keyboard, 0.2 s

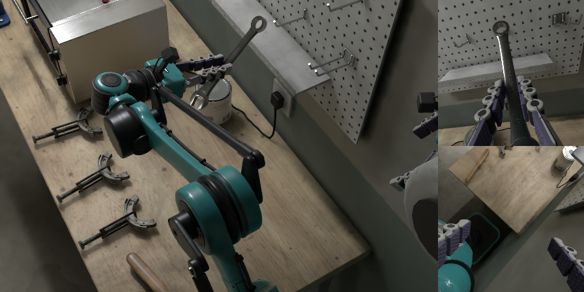R 329 832 606, -38 90 21, 48 0 88, 116. L 1 887 890, 81 24 53, 55 -1 -83, 20. Camera 1349, 0 80 61, 100 0 0

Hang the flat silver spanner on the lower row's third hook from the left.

R> d1 L> d9 w5 x20
